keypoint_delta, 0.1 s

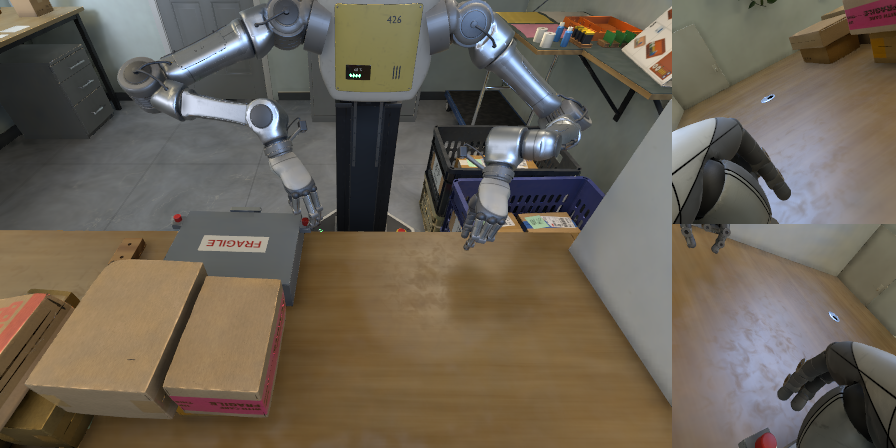R -82 558 630, 0 100 -1, 56 -1 -83, 74, tips 11 7 135, 25 98 136, 6 96 135, -11 44 71. L 303 589 562, -23 96 -12, 15 16 98, 16, tips 15 -28 134, 16 -73 136, 7 -47 80, -11 -43 72. Base. Camera 682, -1 69 72, 100 1 0

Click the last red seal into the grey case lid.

R499502499505501494496501506t501504500i500495500m500495500r500500501 L500500500501501504499499496t500500500i500500500m500500500r500500499 B500500500
